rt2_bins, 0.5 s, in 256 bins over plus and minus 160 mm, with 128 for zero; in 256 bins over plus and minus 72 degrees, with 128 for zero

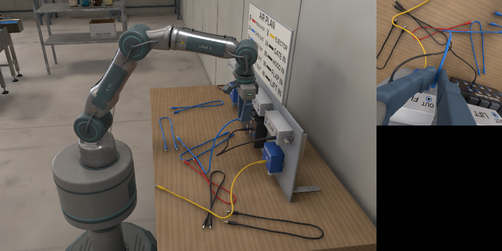R 620 -118 1053, 2 1 -100, -11 99 1, 9. Base. Camera 414 -1222 1663, 0 87 -50, 100 -1 -1

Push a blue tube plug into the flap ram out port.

0 145 130 114 128 128 128 239 128 128 128
